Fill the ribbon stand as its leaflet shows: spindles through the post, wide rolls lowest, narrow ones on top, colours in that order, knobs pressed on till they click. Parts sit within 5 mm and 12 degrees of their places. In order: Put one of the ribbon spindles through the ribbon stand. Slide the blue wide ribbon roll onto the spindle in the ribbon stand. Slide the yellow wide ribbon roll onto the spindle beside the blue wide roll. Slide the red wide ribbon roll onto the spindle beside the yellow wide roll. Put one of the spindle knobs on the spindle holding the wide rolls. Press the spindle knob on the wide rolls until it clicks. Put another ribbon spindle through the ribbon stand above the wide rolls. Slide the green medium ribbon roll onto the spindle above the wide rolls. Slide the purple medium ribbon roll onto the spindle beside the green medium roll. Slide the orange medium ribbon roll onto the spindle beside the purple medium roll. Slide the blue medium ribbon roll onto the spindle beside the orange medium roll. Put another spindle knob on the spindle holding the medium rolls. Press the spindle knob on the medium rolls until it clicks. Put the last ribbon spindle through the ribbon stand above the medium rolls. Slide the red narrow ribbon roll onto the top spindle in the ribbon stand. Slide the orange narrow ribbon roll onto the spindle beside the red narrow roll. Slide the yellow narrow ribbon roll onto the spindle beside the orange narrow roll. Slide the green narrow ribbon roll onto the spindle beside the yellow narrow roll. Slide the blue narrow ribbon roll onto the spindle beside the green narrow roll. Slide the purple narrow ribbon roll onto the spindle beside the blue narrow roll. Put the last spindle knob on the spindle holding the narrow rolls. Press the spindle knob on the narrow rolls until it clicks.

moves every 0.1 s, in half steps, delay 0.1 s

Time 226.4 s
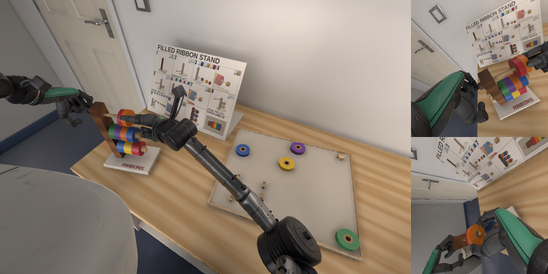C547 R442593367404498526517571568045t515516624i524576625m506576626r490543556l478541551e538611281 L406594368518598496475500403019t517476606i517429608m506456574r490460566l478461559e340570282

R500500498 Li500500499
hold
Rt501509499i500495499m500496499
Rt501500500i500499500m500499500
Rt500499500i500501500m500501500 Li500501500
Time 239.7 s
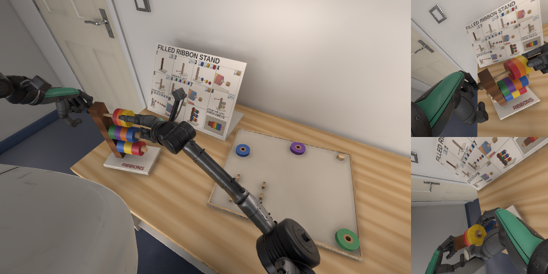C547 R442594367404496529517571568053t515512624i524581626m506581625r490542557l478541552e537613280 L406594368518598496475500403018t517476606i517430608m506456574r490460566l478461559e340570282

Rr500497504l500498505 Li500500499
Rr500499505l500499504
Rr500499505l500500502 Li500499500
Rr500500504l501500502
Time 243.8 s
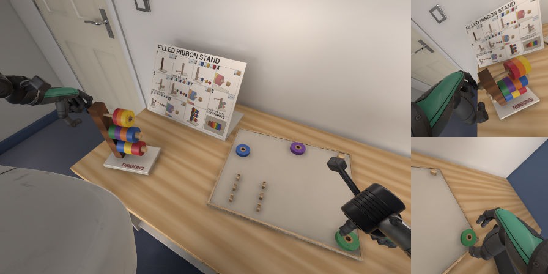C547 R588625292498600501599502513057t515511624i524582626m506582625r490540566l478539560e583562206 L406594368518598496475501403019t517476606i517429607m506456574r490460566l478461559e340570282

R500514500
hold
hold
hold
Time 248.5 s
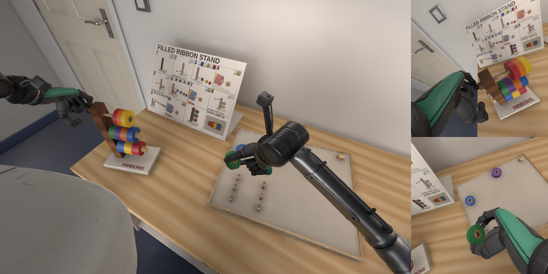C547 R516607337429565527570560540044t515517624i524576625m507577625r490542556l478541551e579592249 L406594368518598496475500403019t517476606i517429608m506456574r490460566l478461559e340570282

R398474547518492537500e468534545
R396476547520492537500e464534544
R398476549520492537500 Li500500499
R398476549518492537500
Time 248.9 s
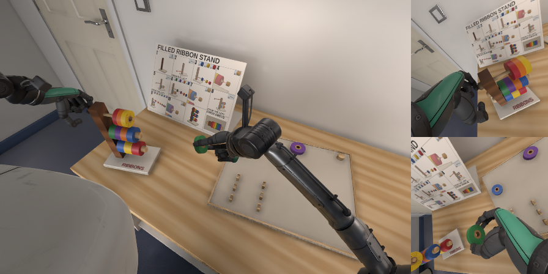C547 R494601347414541529551569551044t515517624i524576625m507577625r490542556l478541551e571599259 L406594368518598496475500403019t517476606i517429608m506456574r490460566l478461559e340570282

R398476547518492537500
R398480545518494535500
R400482541517494531500
R408488536511496523500e440522539
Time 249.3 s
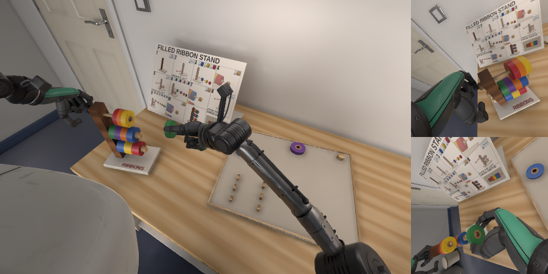C547 R473595357405515527529572563044t515517624i524576625m507577625r490542556l478541551e560607268 L406594368518598496475500403019t517476606i517429607m506456574r490460566l478461559e340570282

R423494528507498514500e448512534
R439498519506500508500e459508526 Li500500501
R455502512504500504500
R472502509
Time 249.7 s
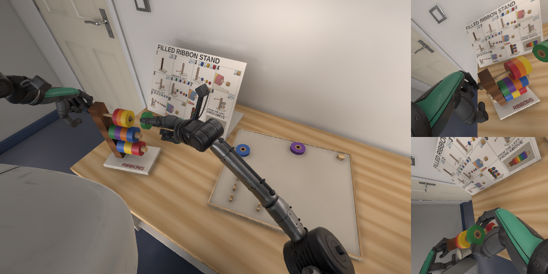C547 R455593363403501526519571568044t515517624i524576625m507577625r490542556l478541551e548610276 L406594368518598496475500403019t517476606i517429608m506456574r490460566l478461559e340570282

hold
hold
hold
hold
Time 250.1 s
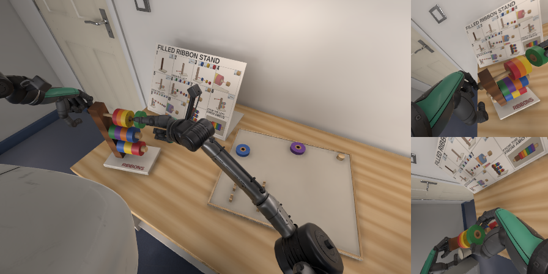C547 R453593364403501526519571568044t515517624i524576625m507577625r490542556l478541551e546611277 L406594368518598496475500403019t517476606i517429608m506456574r490460566l478461559e340570282

Li500500499
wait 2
R494500500500500502500
R488500499502500506500 Li500501500
R484502499502500506500
R486502501502502506500
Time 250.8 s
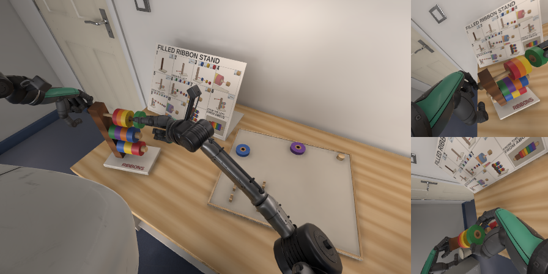C547 R451593364403499526517571568044t515517624i524576625m507577625r490542556l478541551e545612277 L406594368518598496475500403018t517476606i517430607m506456574r490460566l478461559e340570282

R488500501
R490500502
R490498502
R490498502 Li500500501
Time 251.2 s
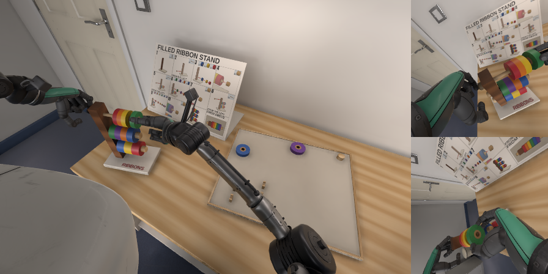C547 R449594364404497526516571568044t515517624i524576625m507577625r490542556l478541551e543613277 L406594368518598496475500403018t517476606i517430607m506456574r490460566l478461559e340570282

R482498503
R476498507
R474498507t502518497r500501499
R476498505
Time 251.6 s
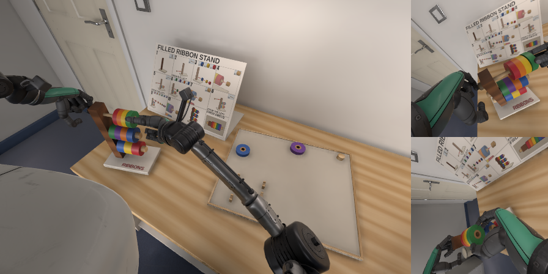C547 R446594365404497526516571568044t515517624i524576625m507577625r490542556l478541551e541612279 L406594368518598496475500403018t517476606i517430608m506456574r490460566l478461559e340570282

R486500503
Li500499499
hold
hold
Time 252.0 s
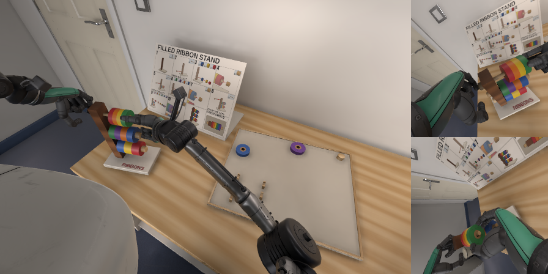C547 R443594366404497527516571568044t515517624i524576625m507577625r490543556l478541551e538612280 L406594368518598496475500403018t517476606i517430608m506456574r490460566l478461559e340570282

hold
Rt501509499i499495500m500496500
Rt499500500i500499500m500499500
Rt500499500i500501500m500501500
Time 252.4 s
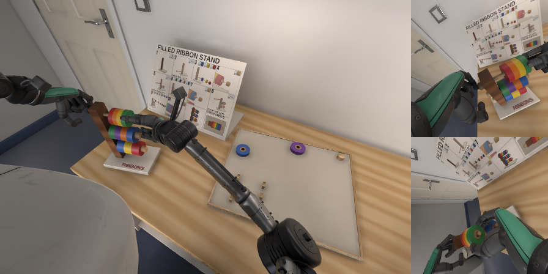C547 R443594366404497527516571568045t515517624i524577626m507577625r490543556l478541551e538612280 L406594368518598496475500403019t517476606i517429607m506456574r490460566l478461559e340570282

Rt500499500i500501500m500502500
Rt500499500i500502500m500502500 Li500501501
Rt500498500i500503500m500503500
Rt500496500i500505500m500504500r500499504l500500502
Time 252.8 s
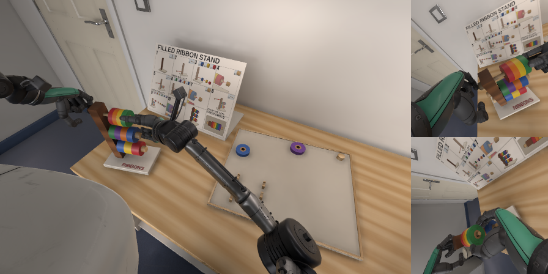C547 R443594366404497527516571568049t515515624i525578626m507579625r490543556l478541551e538612280 L406594368518598496475500403019t517476606i517429607m506456574r490460566l478461559e340570282

Rl500499503
Ri499502500r500498507l501498506
Rl500499503
Rr500500503 Li500500499
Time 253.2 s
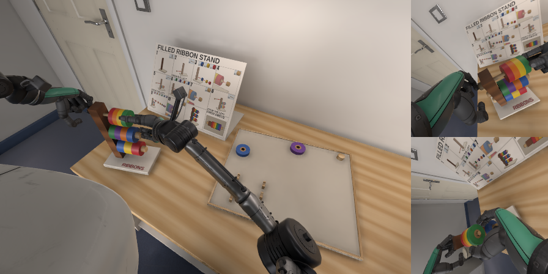C547 R443594366404497527516571568057t515511624i524583626m507583625r490541562l479540555e538612280 L406594368518598496475500403018t517476606i517430608m506456574r490460566l478461559e340570282

Rr500500502l500500502
Rr500500502
Rr500500502
R512498497l501500502
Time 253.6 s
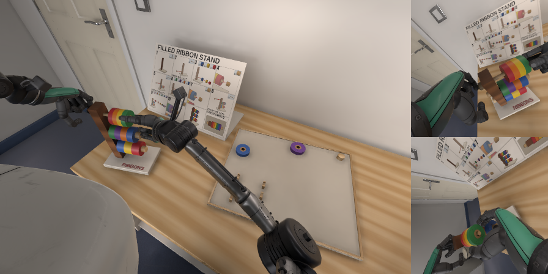C547 R443594366404497527516571568057t515511624i524583626m507583625r490541565l478540558e538612280 L406594368518598496475500403018t517476606i517430607m506456574r490460566l478461559e340570282

R530498491500498498500r500500501e529494489
R559502489498498494500e547490482
R583504488497500486500e561482477
R591508490495500476500
